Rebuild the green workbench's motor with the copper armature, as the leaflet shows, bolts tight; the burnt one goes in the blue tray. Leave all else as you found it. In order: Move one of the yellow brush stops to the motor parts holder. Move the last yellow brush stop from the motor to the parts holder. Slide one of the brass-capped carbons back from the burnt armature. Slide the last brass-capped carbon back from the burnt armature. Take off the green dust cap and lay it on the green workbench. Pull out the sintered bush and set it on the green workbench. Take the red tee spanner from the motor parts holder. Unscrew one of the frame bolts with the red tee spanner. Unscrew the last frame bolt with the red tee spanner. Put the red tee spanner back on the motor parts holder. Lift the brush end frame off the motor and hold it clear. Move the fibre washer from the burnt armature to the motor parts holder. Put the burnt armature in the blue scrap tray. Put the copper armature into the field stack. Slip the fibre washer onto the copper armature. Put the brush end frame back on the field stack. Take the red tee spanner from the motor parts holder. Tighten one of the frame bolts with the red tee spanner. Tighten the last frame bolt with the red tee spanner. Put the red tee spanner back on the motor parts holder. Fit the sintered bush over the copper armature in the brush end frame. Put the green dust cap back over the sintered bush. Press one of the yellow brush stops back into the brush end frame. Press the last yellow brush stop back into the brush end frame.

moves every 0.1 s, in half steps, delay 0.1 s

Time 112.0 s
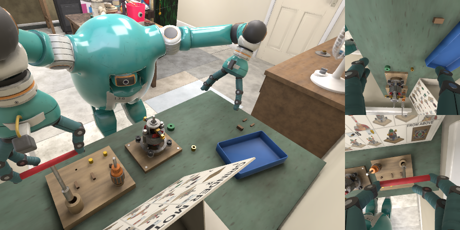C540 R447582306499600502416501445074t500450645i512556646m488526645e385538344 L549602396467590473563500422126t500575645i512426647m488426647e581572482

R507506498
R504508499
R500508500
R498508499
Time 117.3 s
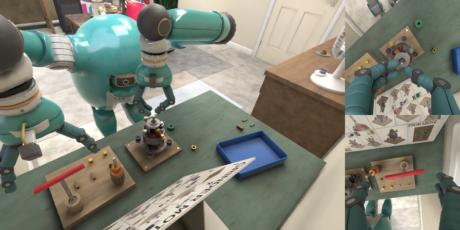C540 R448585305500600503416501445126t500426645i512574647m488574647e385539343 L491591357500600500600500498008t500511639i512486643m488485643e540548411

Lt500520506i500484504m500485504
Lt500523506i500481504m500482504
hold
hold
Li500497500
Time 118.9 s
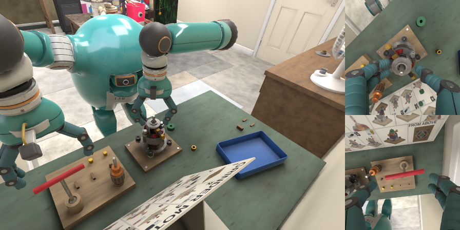C540 R448585305500600503416501445100t500441646i512558647m488558647e385539343 L491601357500600500600500496049t500534646i512467647m488467647e543553410

Rt500506500i500488496m500489498 L500506500
Rt500507500i500488491m500488494
Rt500508500i500487486m500488489
Rt500509498i500488488m500487486
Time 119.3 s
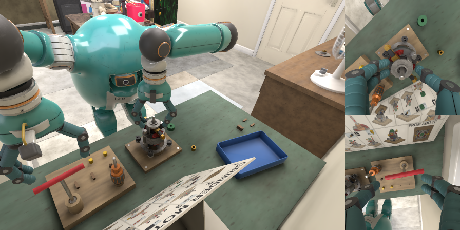C540 R448585305500600503416501445078t500447646i512541643m488544645e385539343 L491603357499600500600501496049t500534646i512467647m488467647e543554410

Rt500509494i500489492m500489489 Lt500499500i500501500m500501500
Rt500509491i500489497m500490494 Lt500495500i500505500m500505500
Rt500510488i500491499m500490498
Rt500512489i500495500m500494500 Lt500495500i500505500m500505500
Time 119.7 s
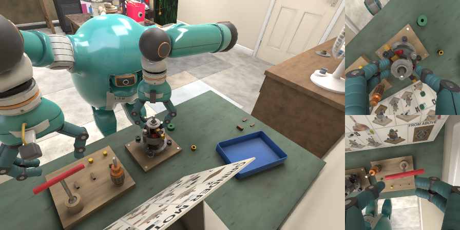C540 R448585305500600503416501445052t500459641i512527631m488529631e385539343 L491603357499600500600501496047t500533646i512468647m488468647e543554410

Rt500510493i500497500m500495500 Lt500495500i500505500m500505500
Rt500508497 Lt500495500i500505500m500499500
Rt500506499 Lt500499500i500505500m500499500
Rt500505500 Lt500499500i500501500m500502500
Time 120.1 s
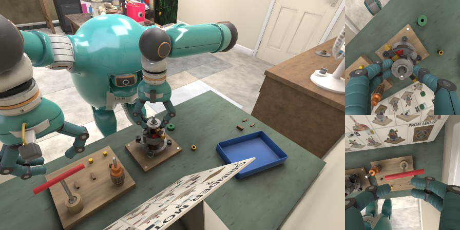C540 R448585305500600503416501445034t500471630i512522631m488522631e385539343 L491603357499600500600501496038t500528646i512473647m488472647e543554410

Rt500504499 Lt500494498i500504499m500506499
Rt500505498i500497498m500497498 Lt500490497i500506498m500508498
Rt500501499i500498499m500498499
Rt500503499i500496499m500496499
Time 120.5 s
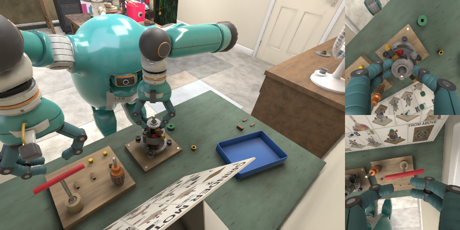C540 R448585305500600503416501445027t500477629i512521631m488521631e385539343 L491603357499600500600501496036t500527645i512475647m488473647e543554410

Rt500500501i500501501m500501501 Li500506499
hold
Lt500491498m500507499
Li500507498
L500498500
L500494500
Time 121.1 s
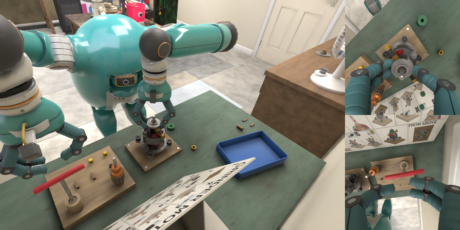C540 R448585305500600503416501445025t500478629i512520631m488520631e385539343 L491603357499600500600501496035t500526645i512475647m488473647e543554410

L500490500t500490497m500508498
L500490500i500507498
L500490500i500508498
L500488500
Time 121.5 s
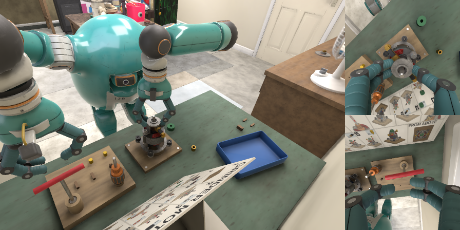C540 R448585305500600503416501445025t500478629i512520631m488520631e385539343 L491601357499600500600501496035t500526645i512475647m488473647e543554410

L500490500t500489497m500509498
hold
hold
L500496500i500509498
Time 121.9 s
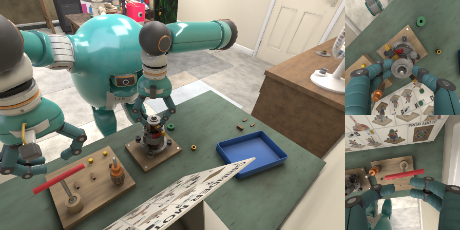C540 R448585305500600503416501445025t500478629i512520631m488520631e385539343 L491600357499600500600501496035t500526645i512475647m488473647e543553410

L500480500
R502500501500496500500 L500462500
R509500510500478500500 L499446502
R518500521500454500500 L501438503
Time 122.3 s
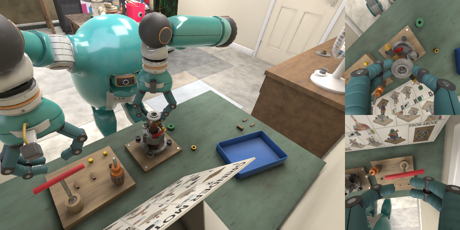C540 R448585305500600503418501443025t500478629i512520631m488520631e385539343 L491594357499600500600501496035t500526645i512475647m488473647e542551411

R528500535501426498500 L511440510
R536502544501406496500e511498499 L529454520
R539502547501396496500e513496498 L552472534e540478543
R540500550499394496500e516500497 L572490550e560478560
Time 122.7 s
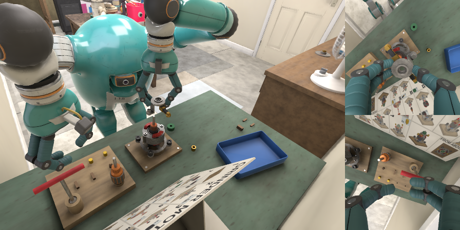C540 R454585313500600503465503406025t500478629i512520631m488520631e387539343 L495583360499600500600501496035t500526645i512475647m488473647e542545414

R540502550499394497500e518502496 L580506557e570494568
R541502548501392498500e523502495 L582518557
R541502548501392496500e525502494 L582522557
R539502547501394496500e525504494 L582522557
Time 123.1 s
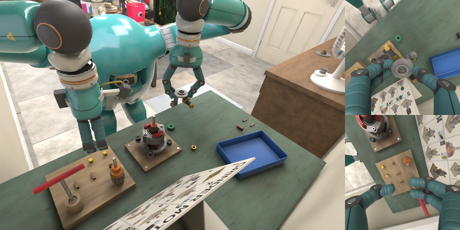C540 R462586323499600503535503406025t500478629i512520631m488520631e391539342 L511584371499600499600501496035t500526645i512475647m488473647e557544428

R538502549501394496500e527504494 L581522559
R540502550501392496500e531504496 L581522559
R541500548500392494500e534506494 L582522557
R541500548500394494500e534508494 L582520557
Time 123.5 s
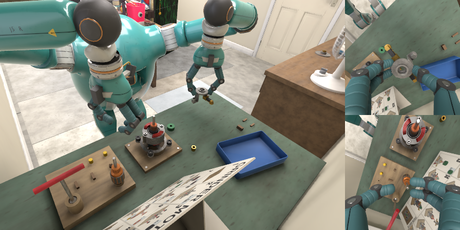C540 R472586335500600504596501471025t500478629i512520631m488520631e398540340 L531590385499600499600501496035t500526645i512475647m488473647e569548445

R539502547499394496500e537506496 L580520557
R539504547501392496500e541508497 L576520555
R541502548501394496500e543510498 L563516545
R541504548500394494500e543512498 L544512532
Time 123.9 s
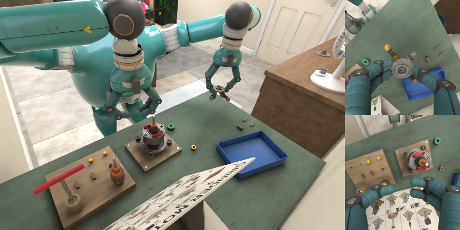C540 R481587346500600505587498550025t500478629i512520631m488520631e406541340 L548594398499600499600501496035t500526645i512475647m488473647e576553463

R539512547500396494500e543514498 L522506516
R536520544499402496500e541518497
R528528535499422496500e533520496
R520530523501446496500
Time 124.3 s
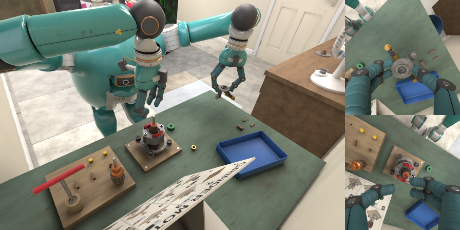C540 R489590355500600505529495596025t500478629i512520631m488520631e416544339 L552595401499600499600501496035t500526645i512475647m488473647e577554470

R509518511501472498500
R503506505
L500498500
R500500500500500500500
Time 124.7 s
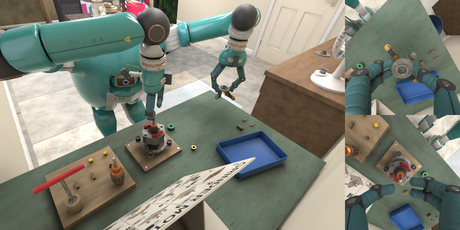C540 R491593358500600505511495599025t500478629i512520631m488520631e419547338 L552595401499600499600501496035t500526645i512475647m488473647e577554469

hold
R501504498
R499522497
R499540497
R499546497
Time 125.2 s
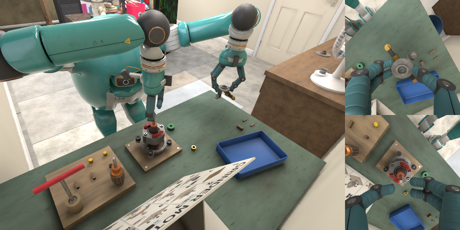C540 R491595358500600505510495599025t500478629i512520631m488520631e419548338 L552595401499600499600501496035t500526645i512475647m488473647e577554469

R498544499
R500536500
R500526500e497506497
R500516500
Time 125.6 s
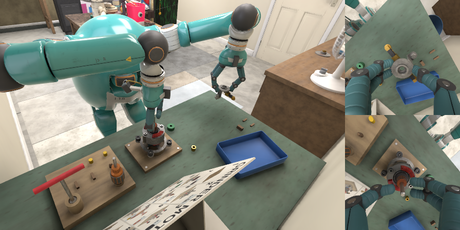C540 R491604357500600505511495599025t500478629i512520631m488520631e418553336 L552595401499600499600501496035t500526645i512475647m488473647e577554469

hold
hold
hold
Rt500505500i500495500m500495500
hold
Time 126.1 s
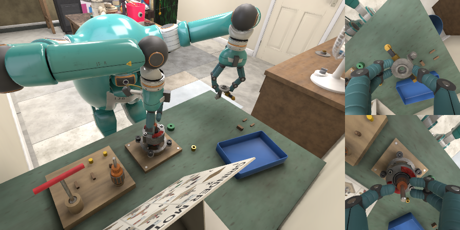C540 R491606357500600505511495599025t500478629i512520631m488520631e418553336 L552595401499600500600501496035t500526645i512475647m488473647e577554469

Ri500495500m500495500
Rt500503500i500495500m500495500
Rt500502500i500495500m500495500
Rt500503500i500495500m500495500
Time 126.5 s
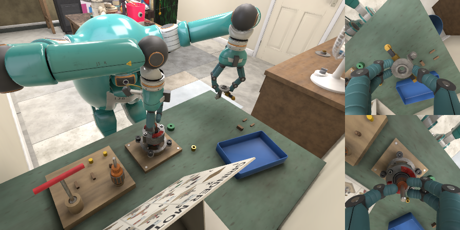C540 R491606357500600505511495599014t500484629i512514631m488514631e418553336 L552595401499600500600501496035t500526645i512475647m488473647e577554469

Rt500503500i500495500m500495500
Rt500499500i500495500m500499500
Ri500495500
Ri500494499m500500499
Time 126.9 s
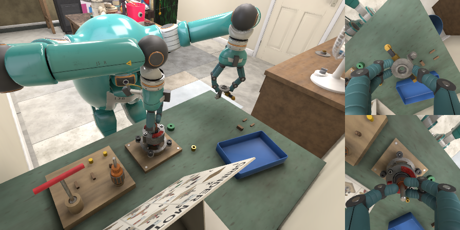C540 R491606357500600505511495599009t500484630i512510631m488512631e418553336 L552595401499600499600501496035t500526645i512475647m488473647e577554469

Rt500502499i500499499m500498499
Rt500503499
Rt500504499i500500499m500497499
hold
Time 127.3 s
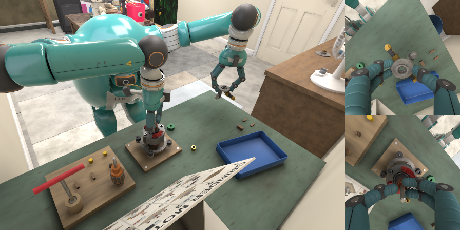C540 R491606357500600505511495599008t500484630i512507630m488512631e418553336 L552595401499600499600501496035t500526645i512475647m488473647e577554469

hold
R500488500
R500476500
R500466500
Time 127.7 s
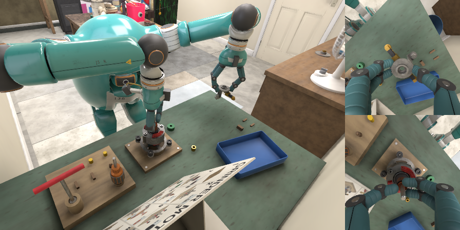C540 R491605357500600505511495599008t500484630i512508630m488512631e418553336 L552595401499600500600501496035t500526645i512475647m488473647e577554469

R500460500
R499456502
R500456500
R492456493500506500500e493476508
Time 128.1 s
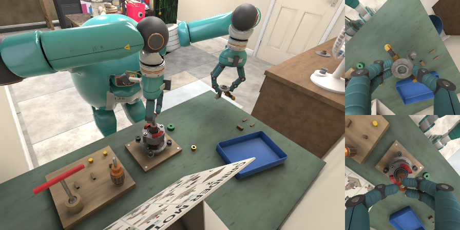C540 R491596357500600505511495599008t500485630i512508630m488512631e418549337 L552595401499600499600501496035t500526645i512475647m488473647e577554469

R481458487500514500500
R465478473500526500500
R451506462500538500500
R443542455500544500500
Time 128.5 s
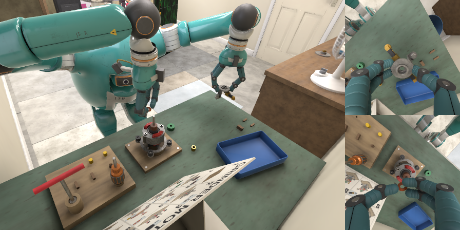C540 R485589353501600505525495597008t500485630i512508630m488512631e414546338 L552595401499600499600501496035t500526645i512475647m488473647e577554469

R440568452500546500500m500495497e426524488
R436580451499548502500e423528491
R434582450500548500500e422532495
R438582452500546500500e431532498
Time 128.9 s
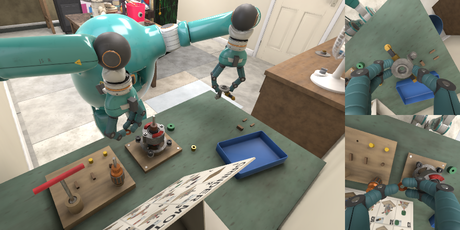C540 R472604343503600504558495582008t500484630i512507630m488512631e398551335 L552595401499600499600501496035t500526645i512475647m488473647e577554469

R445578458500542500500e441530501
R465566473500528500500i500500501e462526500
R483552488500512500500e484518499
R495528496500504500500
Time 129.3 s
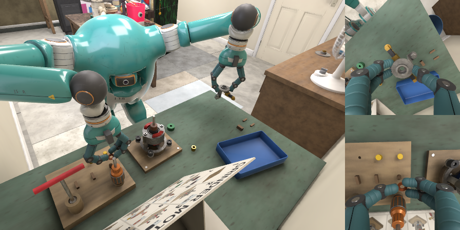C540 R462620335504600503577495564008t500484630i512507631m488512631e385558335 L552595401499600499600501496035t500526645i512475647m488473647e577554469

hold
Ri500499498m500496498
hold
R500502500
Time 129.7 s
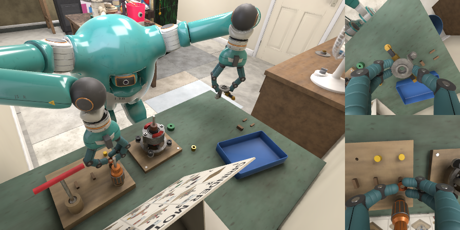C540 R462622335504600503577495563008t500484630i512507631m488512631e384559335 L552595401499600499600501496035t500526645i512475647m488473647e577554469

R498510499i500500501
R496518501
R496518501498500499500
R498514499
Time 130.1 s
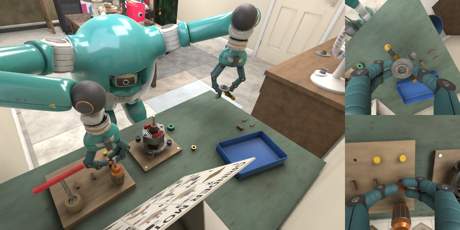C540 R461625335504600503577495563008t500484630i512508631m488512631e384559335 L552595401499600499600501496035t500526645i512475647m488473647e577554469

R498510499i500499499
R500508500
hold
R500502500
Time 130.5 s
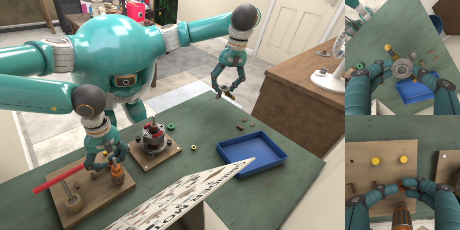C540 R461627335504600503577495563008t500484630i512507631m488512631e384560335 L552595401499600499600501496035t500526645i512475647m488473647e577554469

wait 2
Rt500502499i500501500
Rt500501500i500501500m500499500
Rt500499500m500501500
Rt500498500i500502500m500502500
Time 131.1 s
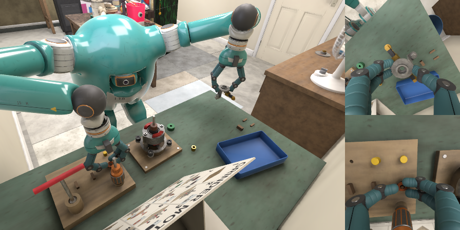C540 R461627335504600503577495563008t500484630i512508631m488512631e384560335 L552595401499600499600501496035t500526645i512475647m488473647e577554469

Rt500496500i500503500m500504500
Rt500491500i500513500m500510500
Rt500494500i500513500
Rt500496499m500506499
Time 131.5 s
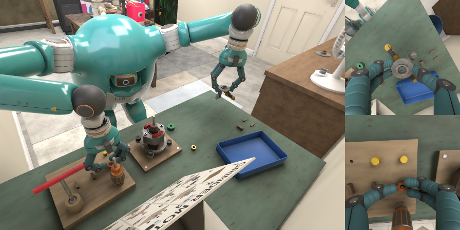C540 R461627335504600503577495563016t500480630i512512631m488516631e384560335 L552595401499600499600501496035t500526645i512475647m488473647e577554469

hold
hold
hold
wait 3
R500496500
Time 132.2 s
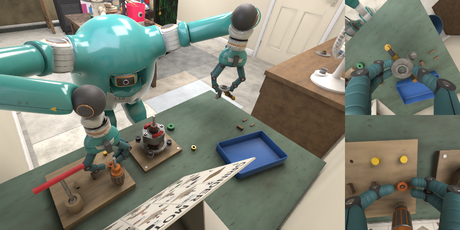C540 R461627335504600503577495563028t500476629i512522631m488522630e384560335 L552595401499600499600501496035t500526645i512475647m488473647e577554469

R500482500
R502464501500502500500
R508450507501518503500
R517444512501538503500
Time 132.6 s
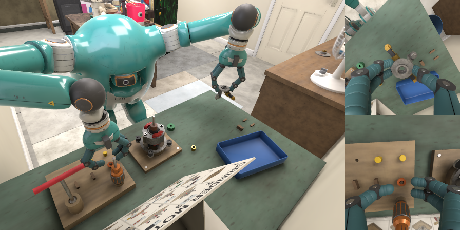C540 R461623335504600502578495563028t500476629i512522631m488522630e384559335 L552595401499600500600501496035t500526645i512475647m488473647e577554469

R530446523501564503500e533468503
R540450531503586503500e544466502
R548448533503600503500e551464505
R549448536503606503500e554462508
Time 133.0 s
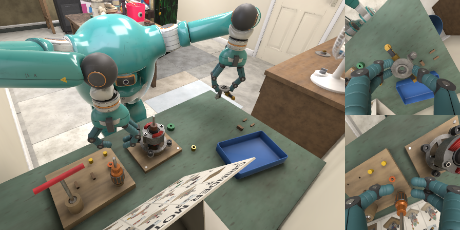C540 R468610340503600502599497513028t500476629i512522631m488522630e390553336 L552595401499600500600501496035t500526645i512475647m488473647e577554469

R551446536503608503500e555458512
R551446536501608503500e556456517
R549446536501608503500e554454522
R549448536501606503500e552454526
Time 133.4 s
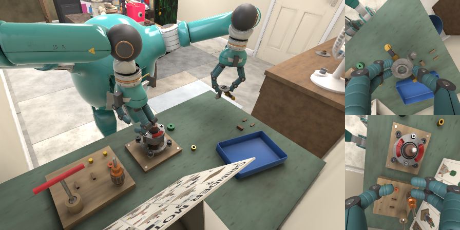C540 R479598348501600501577500436028t500476629i512522631m488522630e403544338 L552595401499600500600501496035t500526645i512475647m488473647e577554469

R544458532502596501500e548460527
R539474528500584500500e540468524
R528502522500566500500e529484514
R522520516500548500500e523494508
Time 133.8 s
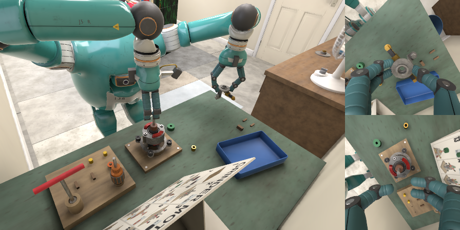C540 R489590355500600500519500402028t500476629i512522631m488522630e413535344 L552595401499600500600501496035t500526645i512475647m488473647e577554469

R510520508500526500500
R504506501500508500500
hold
hold
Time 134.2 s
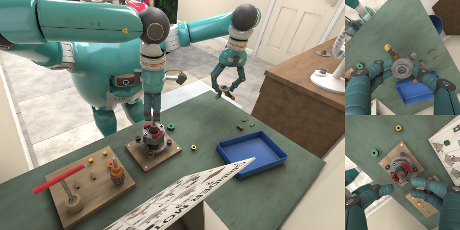C540 R491593356500600500502500400028t500476629i512522631m488522630e416534345 L552595401499600500600501496035t500526645i512475647m488473647e577554469

R499528502
R501556504
R501562503
R499554502
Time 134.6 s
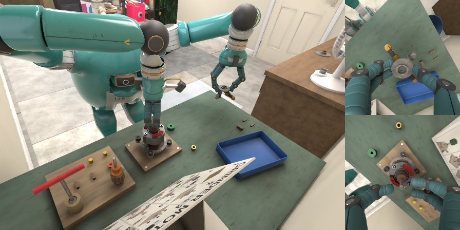C540 R491601357500600500503500400028t500476629i512522631m488522630e417537344 L552595401499600499600501496035t500526645i512475647m488473647e577554469

R499542502
R500530500
R500514500
R500504500
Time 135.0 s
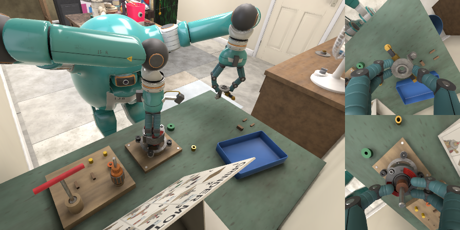C540 R491609357500600500503500400028t500476629i512522631m488522630e418540342 L552595401499600499600501496035t500526645i512475647m488473647e577554469

Re499492504
hold
hold
Rt500506500i500496500m500496500
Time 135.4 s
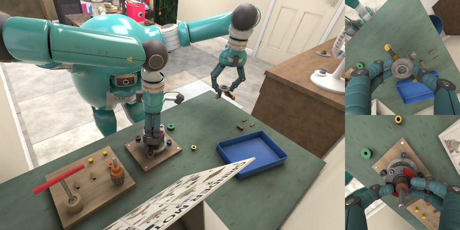C540 R491610357500600500503500400028t500476629i512522631m488522630e418540342 L552595401499600499600501496035t500526645i512475647m488473647e577554469

Rt500507500i500495500m500495500
Ri500495500
Ri500495500m500495500
Rt500497500i500495500m500495500
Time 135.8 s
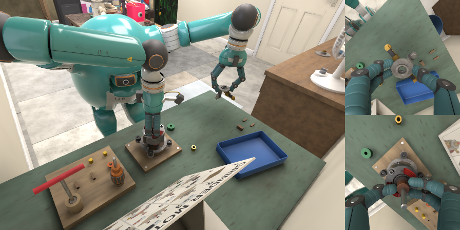C540 R491609357500600500503500400018t500482629i512518631m488517630e418540342 L552595401499600499600501496035t500526645i512475647m488473647e577554469

Ri500495500m500495500 Lt500490498i500510497
Ri500495500m500495500
Ri500495500m500495500
Ri500499500m500495500
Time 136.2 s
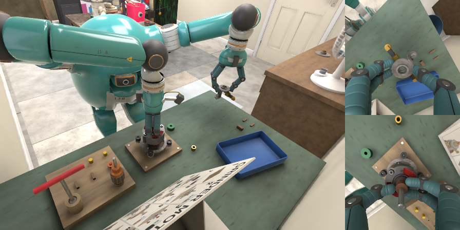C540 R491609357500600500503500400016t500479629i512513631m488512631e418540342 L552595401499600500600501496035t500527646i512476646m488473647e577554469

Rt500504499i500498499m500499499
Rt500509496i500495497m500496497
Rt500512495i500493496m500494496
Rm500493496
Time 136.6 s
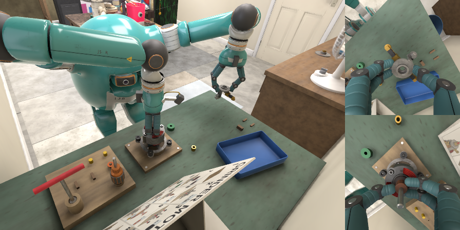C540 R491609357500600500503500400014t500481629i512512631m488511631e418540342 L552595401499600500600501496035t500527646i512476646m488474647e577554469

Ri500491495m500491495
Rt500510495i500490495
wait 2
R500484500
R499466502
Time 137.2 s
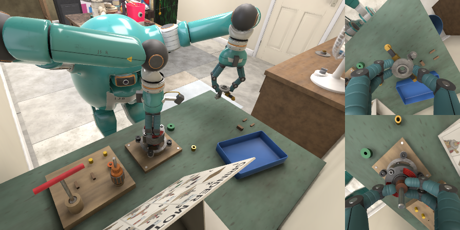C540 R491609357500600500503500400013t500481629i512512631m488511631e418540342 L552595401499600500600501496035t500527646i512476646m488474647e577554469

R499444502t500511495i500489494m500490494
R500428500t500512494i500488493m500489493
R500418500t500513493i500487493m500488493
R502416501i500487492e499486508
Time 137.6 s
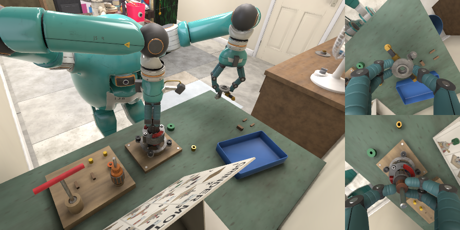C540 R491599357500600500503500400013t500482629i512513632m488512631e417536344 L552595401499600500600501496035t500527646i512476646m488474647e577554469

R511436499501500496500
R528464497502500488500
R556494496499500477500
R582516494500500468500
